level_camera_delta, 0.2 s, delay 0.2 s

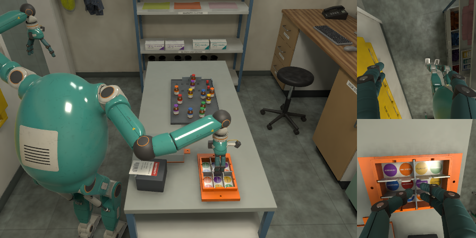R 165 854 794, 2 100 -9, 2 -9 -100, 13, tips 0 -16 145, 12 15 147, -12 15 147. L -784 646 1472, 0 100 0, 97 0 -24, 126, tips 0 75 145, 12 -74 147, -12 -74 147. Base. Camera 1772, 0 61 80, 100 0 0

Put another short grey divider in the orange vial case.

R501455501500500500501t500500500i500500500m500500500 L500500500 B500500500
